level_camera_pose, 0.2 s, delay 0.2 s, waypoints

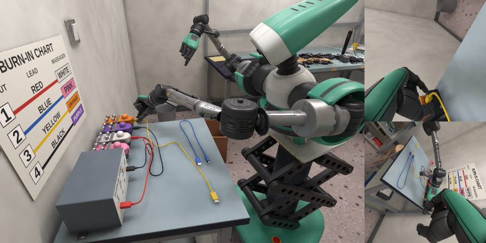R 11 247 1040, -42 90 4, -11 -1 -99, 11, tips 15 28 124, 15 66 126, 7 43 74, -10 40 66, -21 39 59. L -219 433 809, -66 73 -14, 21 0 -98, 12, tips 15 -28 124, 15 -66 126, 6 -44 70, -10 -40 64, -22 -40 58. Base. Camera 489, -2 49 87, 100 4 0
R503562510458590504489499401011t500500500i500500500m500500500r500500500l500500500 L445608452434573486521500402012t500500500i500500500m500500500r500500500l500500500 B500500500

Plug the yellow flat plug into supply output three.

R503562510457590503490499400011t500499500 L446604452433573487520500402011m500500503r500500501l500500501
